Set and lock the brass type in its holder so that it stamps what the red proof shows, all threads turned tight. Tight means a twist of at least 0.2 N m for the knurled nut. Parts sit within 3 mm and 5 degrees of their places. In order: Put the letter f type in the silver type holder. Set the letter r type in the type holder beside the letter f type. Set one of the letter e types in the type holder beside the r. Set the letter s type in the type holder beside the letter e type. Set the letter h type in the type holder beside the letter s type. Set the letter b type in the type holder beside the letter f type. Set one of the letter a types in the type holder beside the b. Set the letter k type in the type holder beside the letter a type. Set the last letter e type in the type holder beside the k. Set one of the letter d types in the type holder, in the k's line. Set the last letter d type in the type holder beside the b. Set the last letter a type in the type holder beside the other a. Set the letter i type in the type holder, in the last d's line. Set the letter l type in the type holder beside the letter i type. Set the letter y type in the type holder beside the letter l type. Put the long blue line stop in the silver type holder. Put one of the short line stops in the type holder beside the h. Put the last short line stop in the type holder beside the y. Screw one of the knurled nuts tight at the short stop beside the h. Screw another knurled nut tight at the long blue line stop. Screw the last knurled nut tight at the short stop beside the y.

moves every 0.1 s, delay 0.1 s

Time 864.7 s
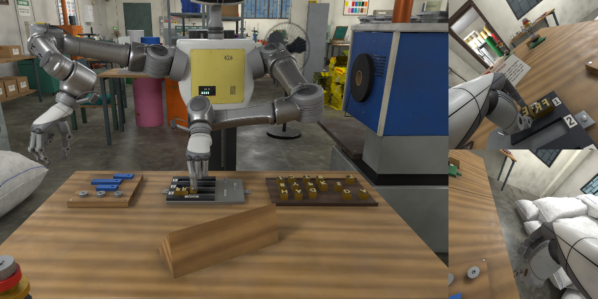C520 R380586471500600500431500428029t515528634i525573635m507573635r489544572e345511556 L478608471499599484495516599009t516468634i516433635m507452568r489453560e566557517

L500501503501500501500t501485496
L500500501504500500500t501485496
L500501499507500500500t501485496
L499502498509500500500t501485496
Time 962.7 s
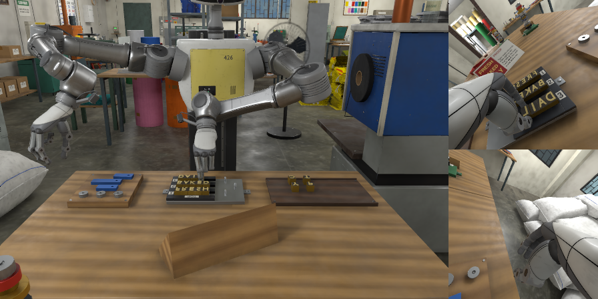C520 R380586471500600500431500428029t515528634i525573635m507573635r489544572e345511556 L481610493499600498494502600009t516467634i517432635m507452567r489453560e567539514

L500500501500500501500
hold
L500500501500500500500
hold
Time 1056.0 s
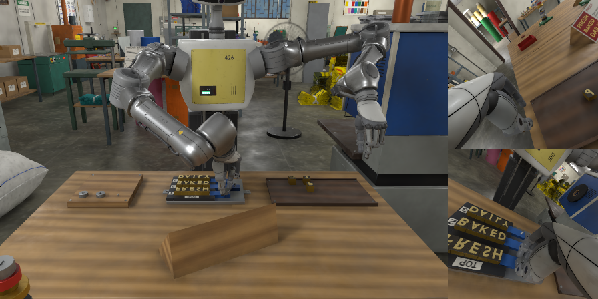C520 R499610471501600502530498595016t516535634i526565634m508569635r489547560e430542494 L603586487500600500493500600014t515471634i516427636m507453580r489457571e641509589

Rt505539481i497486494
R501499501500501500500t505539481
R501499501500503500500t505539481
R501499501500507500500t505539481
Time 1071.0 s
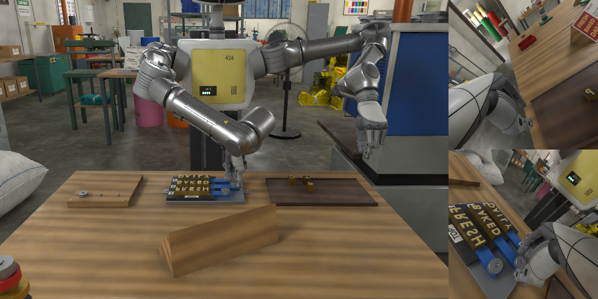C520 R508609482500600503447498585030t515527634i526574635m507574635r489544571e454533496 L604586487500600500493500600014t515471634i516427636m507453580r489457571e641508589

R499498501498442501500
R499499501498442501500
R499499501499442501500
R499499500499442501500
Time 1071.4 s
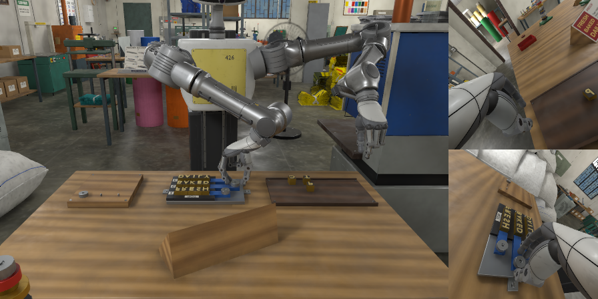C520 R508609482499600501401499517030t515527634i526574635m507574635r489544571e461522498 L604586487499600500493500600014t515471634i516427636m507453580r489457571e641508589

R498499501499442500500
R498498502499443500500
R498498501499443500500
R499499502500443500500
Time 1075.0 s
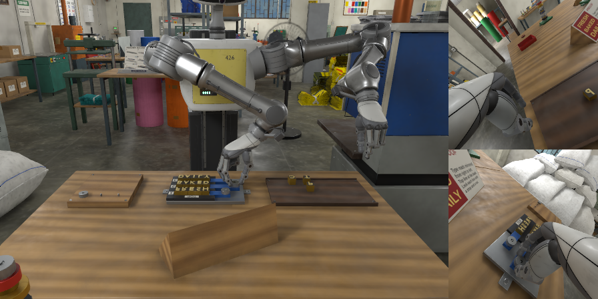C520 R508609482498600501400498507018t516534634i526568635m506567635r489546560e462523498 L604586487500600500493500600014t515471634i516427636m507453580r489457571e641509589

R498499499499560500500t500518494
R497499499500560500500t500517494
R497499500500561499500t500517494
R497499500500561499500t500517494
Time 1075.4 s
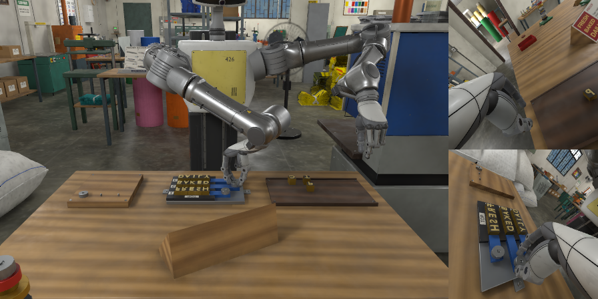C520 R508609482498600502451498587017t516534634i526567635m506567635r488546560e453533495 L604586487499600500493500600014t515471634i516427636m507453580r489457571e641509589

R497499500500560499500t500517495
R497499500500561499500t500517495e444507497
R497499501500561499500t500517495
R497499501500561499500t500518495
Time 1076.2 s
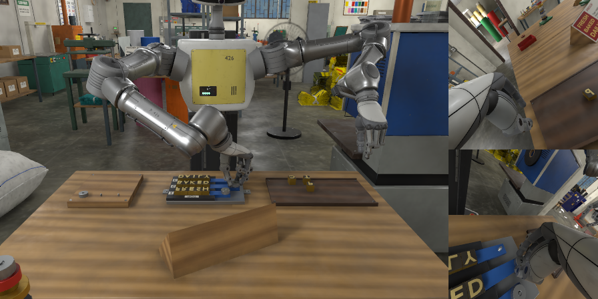C520 R507609482500600500595500531017t516534634i526567635m506568635r488546560e409529497 L604586487499600500493500600014t515471634i516427636m507453580r489457571e641509589

R498498502500536498500t499517494
R498498502500513498500t499516494
Rt499517495
Rt499517495
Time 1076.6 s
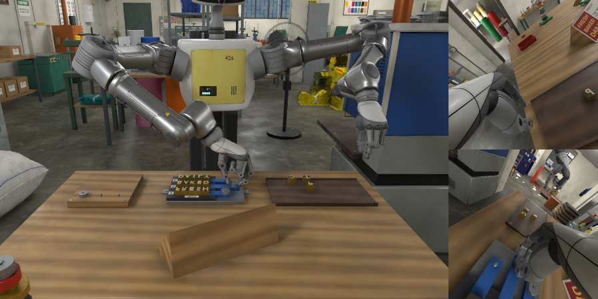C520 R507609482502600500600498500017t516534634i526568635m506568635r488546560e406521498 L604586487499600500493500600014t515471634i516427636m507453580r489457571e641509589

Rt499512496i498493498m500494498
Rt500504499i499498500m500498500
R499498501500497500500t500499500i501500500m500500499
R499498501500477501500i501500500m500500499
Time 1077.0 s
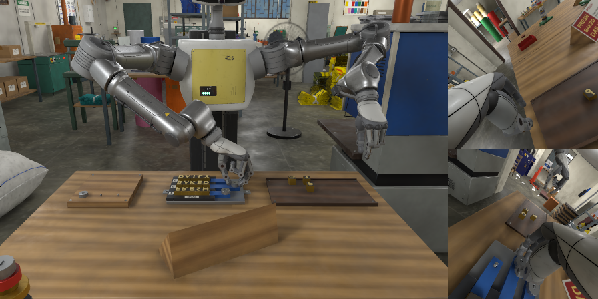C520 R507609482502600500600498502020t516533634i526569636m506569635r488546560e406521498 L604586487499600500493500600014t515471634i516427636m507453580r489457571e641509589

R499497500500455500500t500499500i500501500m500501500
R499498499500445499500m500501500
R499499500500443499500t500497500i500503500m500503500
R500499501500442500500m500503500
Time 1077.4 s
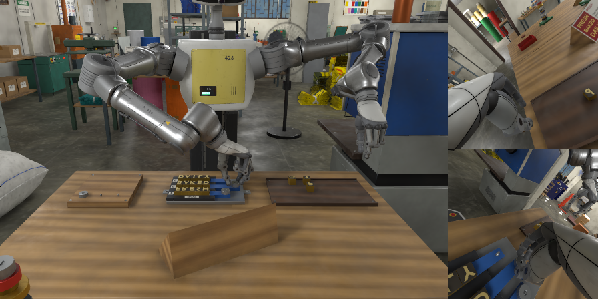C520 R507608482502600501580498560022t516532634i526570636m506570635r488546560e416536495 L604586487500600500493500600014t515471634i516427636m507453580r489457571e641509589

R501499500500442501500m500502500
R501499500499442501500t500499500i500502500r500499504
R500499500499443501500t500499500i499501500m501500500r501497507
R500499500499443502500t500498500i499501500m501501500r501497507e561487505
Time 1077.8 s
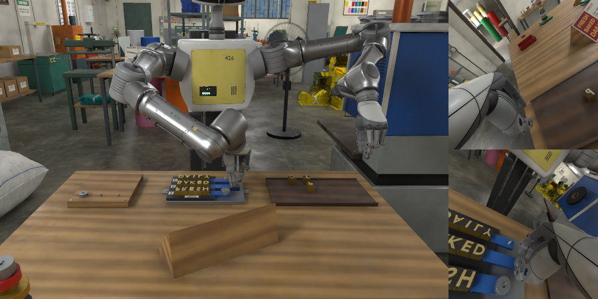C520 R507608482502600503508497600027t515530634i527573636m506573635r489545563e440537494 L604586487500600500493500600014t515471634i516427636m507453580r489457571e641509589

R500498501498442502500r500499506
R500498501498442501500r500500504
R499499500498442501500
R499499500498443501500
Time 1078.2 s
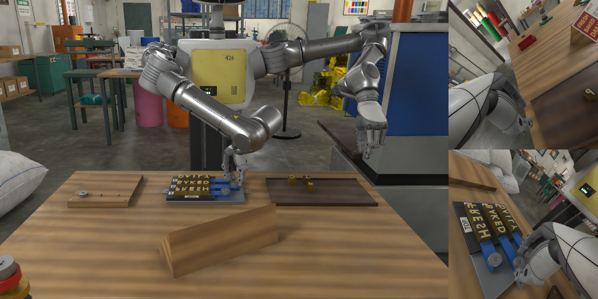C520 R508608482500600503423498564030t515528634i526573636m507574635r489543570e458529496 L604586487500600500493500600014t515471634i516427636m507453580r489457571e641509589

R499498500498443501500r500500501
R499498501498442501500
R499498501498442501500
R499499500498442500500
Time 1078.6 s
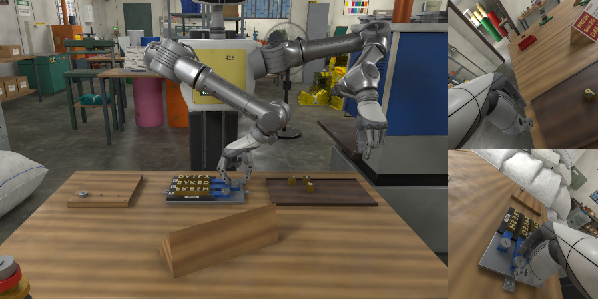C520 R508608483498600501400498496030t515528634i526573636m507574635r489543571e462518498 L604586487499600500493500600014t515471634i516427636m507453580r489457571e641509589

R499499500499442500500
R498498501500443500500
R498498502500443500500e480472501
R498498502500443500500
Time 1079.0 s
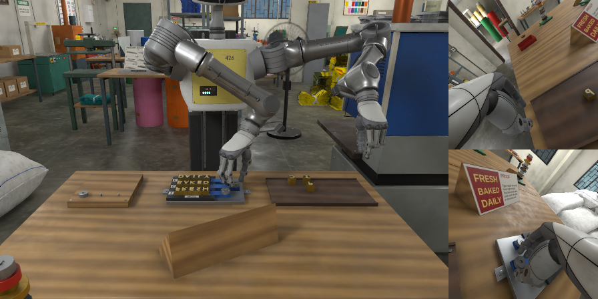C520 R508608482499600499437498422030t515528634i526573636m507574635r489543571e455505498 L604586487499600500493500600014t515471634i516427636m507453580r489457571e641508589

R498498502499443500500
R498499501500444499500
R498500501500444499500e458484501
R498499501500443499500
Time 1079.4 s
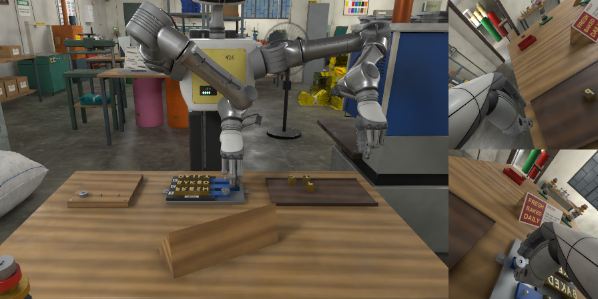C520 R508608483500600498527498404030t515528634i526573636m507574635r489543571e440497499 L604586487499600500493500600014t515471634i516427636m507453580r489457571e641508589

R497498501500447499500
R497498500500467499500
R498498499501488499500
hold
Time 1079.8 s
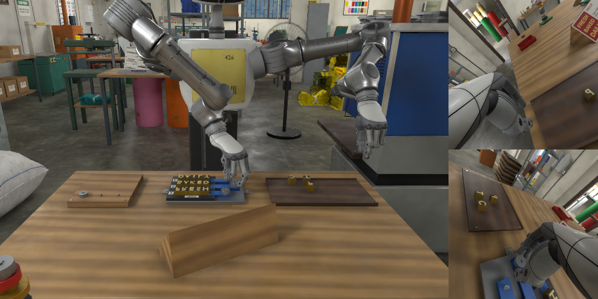C520 R507608483501600498571498430030t515528634i526573636m507574635r489543571e432492500 L604586487500600500493500600014t515471634i516427636m507453580r489457571e641508589

hold
hold
hold
R499501500t500502500i500496500m500497500
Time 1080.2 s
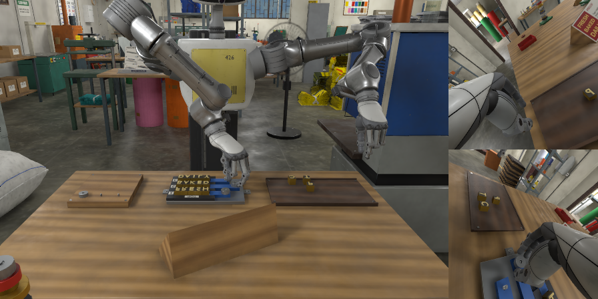C520 R507608483501600499571498429030t515528634i526573636m507574635r489543571e432492500 L604586487500600500493500600014t515471634i516427636m507453580r489457571e641508589

R499502500t501504500i500494500m500495500
R499502501i500494500m500495500
Rt500503501i500499500m500495500
Rt500503501m500500499
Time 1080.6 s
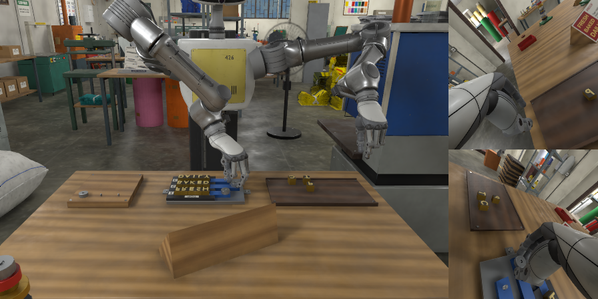C520 R507609483501600499571498429022t515531634i526569636m507570635r489543571e432493500 L604586487499600500493500600014t515471634i516427636m507453580r489457571e641508589

R498499501500502500500t501504500m500501499
R499499501500512500500t500502499i500497499m500499499e505505498
R500500501500525500500t501507498i499493498m500494499r500500499
R500500501499541500500t501514496i498491497m500492498r500500497e522515495
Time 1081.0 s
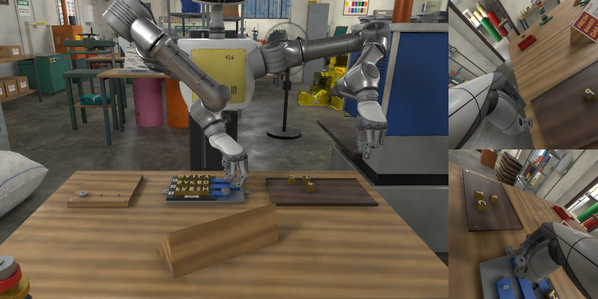C520 R507609483501600499557498418019t516533634i526568635m507569635r489543571e433495499 L604586487500600500493500600014t515471634i516427636m507453580r489457571e641508589

R500500501499553500500t502519494i498490497m499491497
R500499501500559500500t502519494r500500497e544518497
R500499501500560501500t502519494r500500497
R500499500500560501500t501518494r500500497
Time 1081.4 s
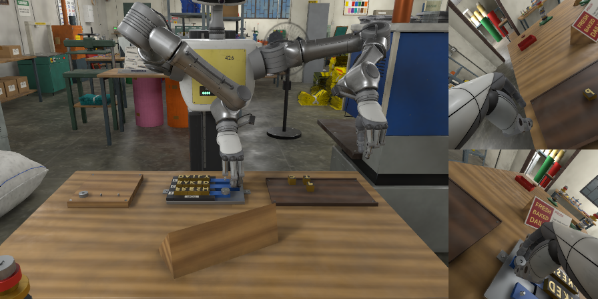C520 R508609483501600499490499401017t516534634i526567635m506568635r489543568e448502498 L604586487500600500493500600014t515471634i516427636m507453580r489457571e641508589

R500499500500560501500t501518494r500500497
R499499500500560501500t501519494r500501497
R499499500500560501500t501519494r500501497
R499499500500560500500t501519494r500501497
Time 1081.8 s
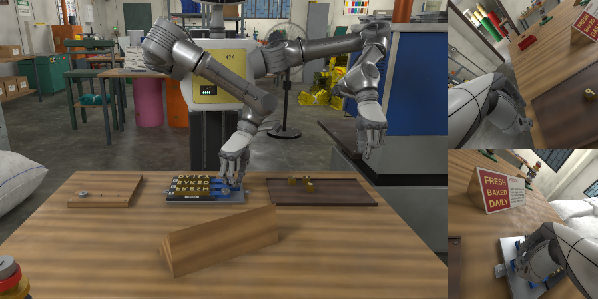C520 R508609482498600499411498454017t516534634i526567635m506567635r489544563e460514498 L604586487500600500493500600014t515471634i516427636m507453580r489457571e641508589

R498499499500560500500t501519494r500501498
R498499499500559500500t501518494
R498499500500559500500t501519494r500502499
R498499500500560500500t501518494
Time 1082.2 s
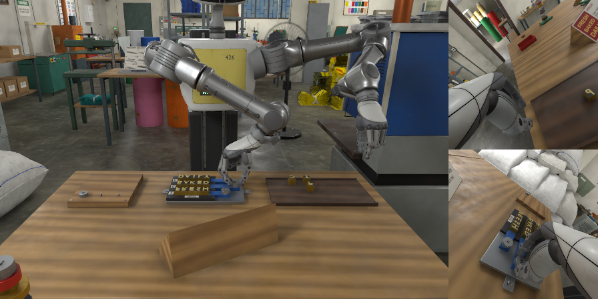C520 R508609482498600501404498529017t516534634i526567635m506567635r489545561e460527497 L604586487500600500493500600014t515471634i516427636m507453580r489457571e641508589

R497499500500560500500t501519494
R497499500499559499500t501518494
R497499501499559499500t500519494
R497499501500560499500t500518494e452512495
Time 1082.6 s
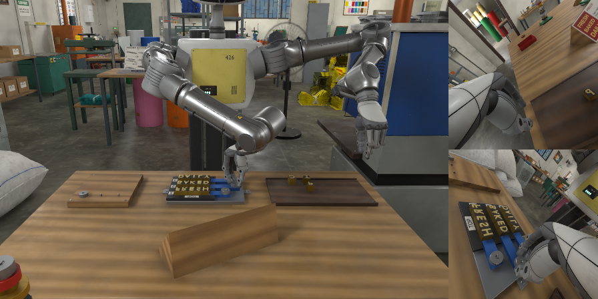C520 R508609482499600501461498592017t516534634i526567635m506567635r489547560e448536495 L604586487499600500493500600014t515471634i516427636m507453580r489457571e641508589

R497499501500560499500t500518494
R497499501500560499500t500519494
R497499501500560498500t500519494m501492497
R497499502499560498500t500518494
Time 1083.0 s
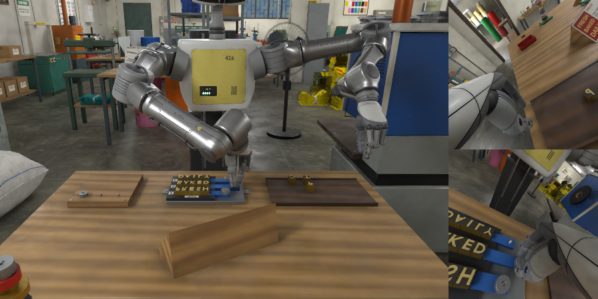C520 R507609482499600502547499589017t516534634i526567635m506567635r489547560e423538494 L604586487499600500493500600014t515471634i516427636m507453580r489457571e641509589

R498499502499560499500t500518494
R498499502499558499500t500518494
R498499502499554498500t500518494
R498498502499536497500t500518494
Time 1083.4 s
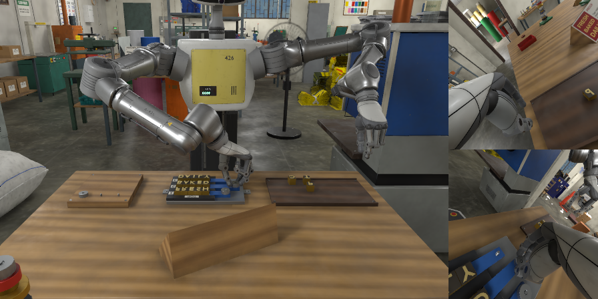C520 R507609482500600501597500523017t516534634i526568635m507568635r489547560e406528498 L604586487499600500493500600014t515471634i516427636m507453580r489457571e641509589

R498498502499515498500t500518494
Rt500518494
Rt499518494
Rt499515495i499492498m499492497
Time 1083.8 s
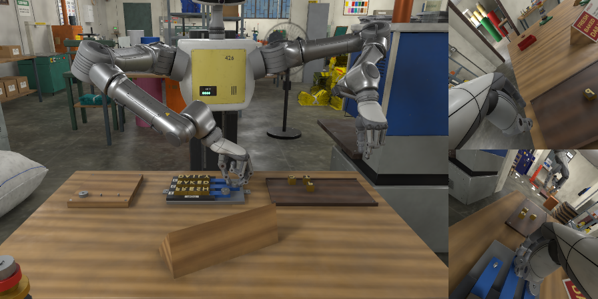C520 R507609482502600500600498500017t516534634i526568635m507568635r489547560e405524498 L604586487499600500493500600014t515471634i516427636m507453580r489457571e641509589

Rt500506498i499497499m500497499
R499498502500498500500t500499500i499500500m501500500
R499498501500483500500i500501500m501500500
R499497501499462500500t500499500m500501500
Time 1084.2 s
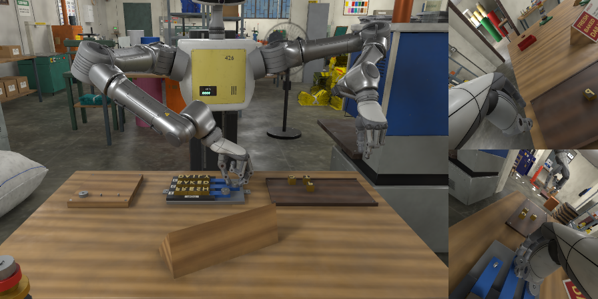C520 R507609482501600501600499509021t516533634i526569636m508570636r489547560e405527498 L604586487499600500493500600014t515471634i516427636m507453580r489457571e641509589

R498498501499449500500i500501500
R499498501500444500500t500498500i500502499m500501499
R500499501501442500500t499495500i500504499m500504499r500499502
R501499500500442500500i500503500r500498506
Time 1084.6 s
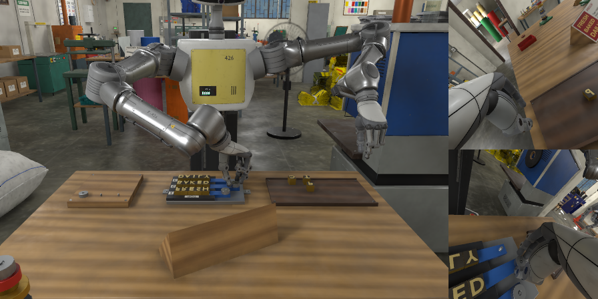C520 R507608482502600502564498577025t515530634i526572635m507572635r489547561e419539495 L604586487500600500493500600014t515471634i516427636m507453580r489457571e641509589

R501499500499442501500r500497507
R500499501499442501500m499500500r500498507
R500499501499443501500r500499505
R500499501499443502500
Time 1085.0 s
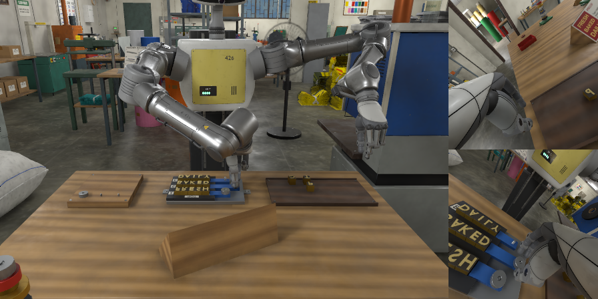C520 R508608482502600503485497599030t515528634i526573635m507574635r489543570e443538494 L604586487500600500493500600014t515471634i516427636m507453580r489457571e641509589

R500499501498442502500
R499499501498442501500e540478506
R499499501498442501500e534467507 Le500500498
R499498500498442501500
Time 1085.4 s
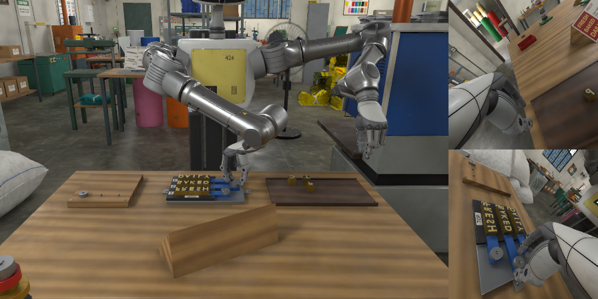C520 R508608483500600502416498554030t515528634i526573635m506574635r489543571e459528497 L604586487500600500493500600014t515471634i516427636m507453580r489457571e641508589

R498498500498442501500
R498499500498442501500e510469505
R498499501499442500500
R499498502499443500500
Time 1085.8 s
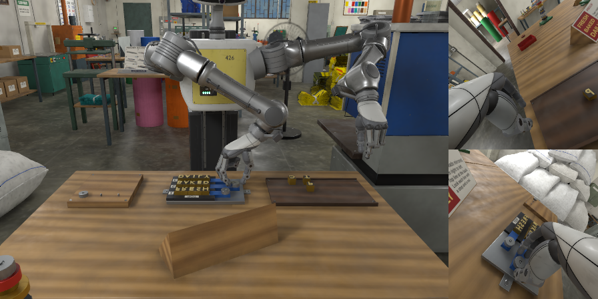C520 R508609482498600500404498473030t515528634i526573635m506574635r489543571e462514499 L604586487499600500493500600014t515471634i516427636m507453580r489457571e641508589

R499498502499443500500e485477500
R499498501499443500500
R498499501500443500500
R498499501500443500500
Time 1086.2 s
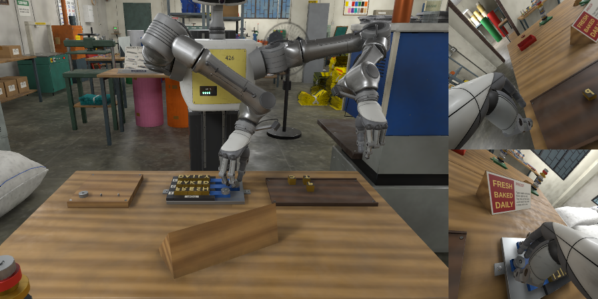C520 R508609483499600498467498406030t515528634i526573635m506574635r489543571e453504498 L604586487499600500493500600014t515471634i516427636m507453580r489457571e641508589

R498499501500443500500r500500501
R498498501500444499500
R497499501500444499500e458485502
R497499501500443499500
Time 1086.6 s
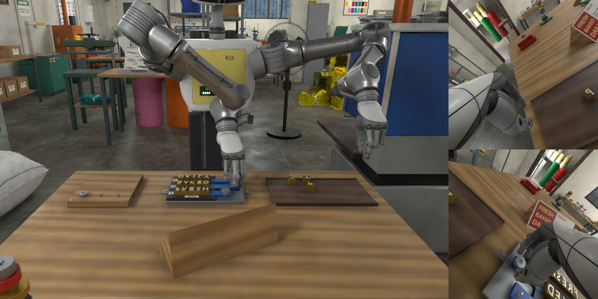C520 R508608483500600498539498408030t515528634i526573635m506574635r489543572e437496499 L604586487499600500493500600014t515471634i516427636m507453580r489457571e641508589

R497498501501458499500
R498498500501481499500
R499499499500496499500
R499499500500500499500
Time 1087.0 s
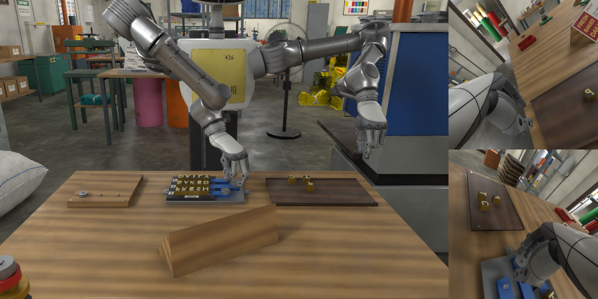C520 R507608483501600498571498430030t515528634i526573635m506574635r489543572e431493500 L604586487499600500493500600014t515471634i516427636m507453580r489457571e641508589

Ri500499500m500501500
R499500500t501504500i500496500m500497500
R499502500t501505500i500495500m500496500
R499502501i500494500
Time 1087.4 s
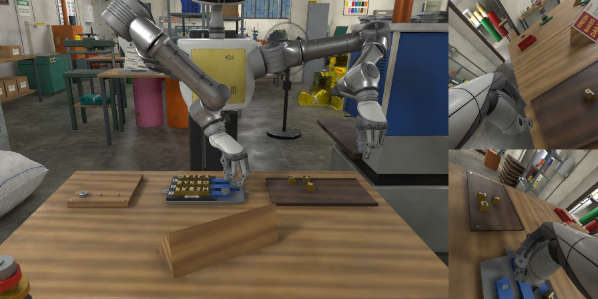C520 R507609483501600499571498429024t515531634i526570636m506572635r489543572e431493500 L604586487500600500493500600014t515471634i516427636m507453580r489457571e641508589

Rt501504500i500499500m500496500
Rm500496500
Rt500499500i499498499m500501500
R499500501500508500500t500506499i499493499m500498499r500500499
R499500501500520500500t501511497i499491498m500495498r500500497e508508497
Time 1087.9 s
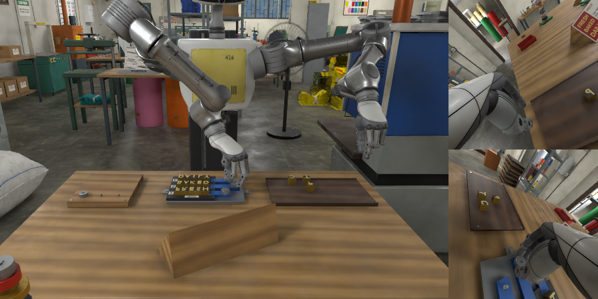C520 R507609483501600498568498426020t516533634i526569636m506570635r489544571e431494499 L604586487500600500493500600014t515471634i516427636m507453580r489457571e641508589

R499500501500535500500t501512496m500494498
R500500501500549500500t501513496i498492497m500494498r500500497e531516495
R500499501500557500500t501514495i498491497r500500497
R500499501500560501500t501516495i498490497m500493498r500500497
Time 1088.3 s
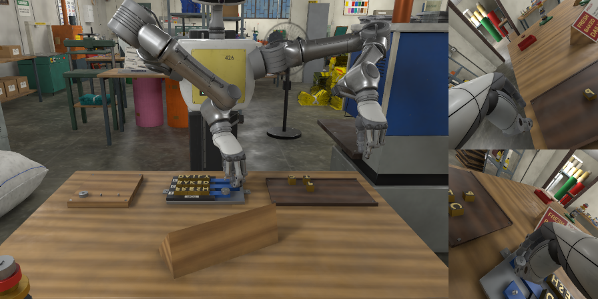C520 R508609483501600499520498402018t516534634i526568635m506569635r489544568e442500498 L604586487500600500493500600014t515471634i516427636m507453580r489457571e641508589

R500499500500560501500t501516495r500500497
R499499500499560501500t501516495r500501497
R499500500499560501500t501516495m500494497r500501497
R499500500500560501500t501517495r500501497
